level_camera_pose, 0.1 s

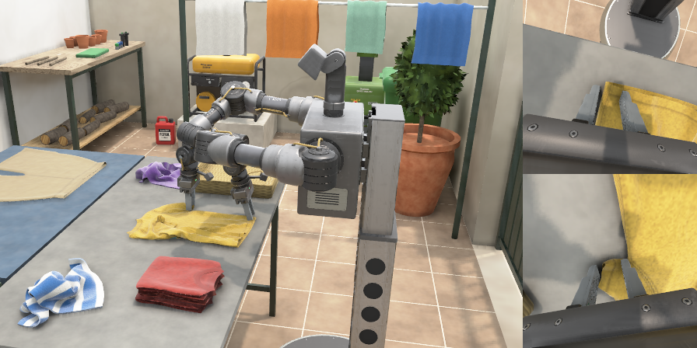R -259 905 1946, -1 100 0, -18 0 -98, 34. L -27 903 1867, 26 96 0, -17 5 -98, 32. Base. Camera 923, 1 37 93, 100 -1 0
R435726736499600500482500402034 L493726717526596500483505402032 B500500500

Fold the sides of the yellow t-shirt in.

R436727736
